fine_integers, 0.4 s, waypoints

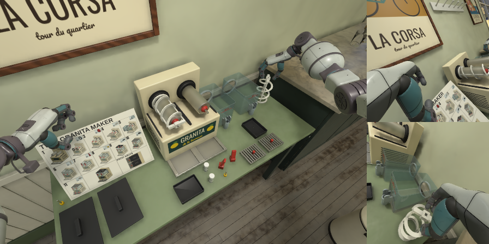R 764 -647 184, -1 0 -100, 78 62 -1, 46, tips 21 25 153, 30 91 155, 5 91 154. L 724 427 391, 33 -39 -86, -73 46 -50, 28, tips 24 -24 133, 25 -92 135, 8 -54 92. Base. Camera 191 286 869, 58 -31 -75, -50 -86 -2
76395,-64720,18353,-13584,-28243,108,4588,2138,2488,15305,3001,9123,15465,537,9108,15415,72384,42705,39055,-13553,25855,-7919,2841,2394,-2414,13283,2453,-9188,13478,841,-5402,9239,0,0,0

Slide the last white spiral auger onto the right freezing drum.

76402,-64710,18049,-13603,-28262,129,3833,2138,2988,15305,3001,8623,15465,537,8708,15415,72355,42699,39078,-13548,25853,-7925,2868,2396,-2417,13276,2459,-9166,13446,842,-5445,9197,-25,0,-2
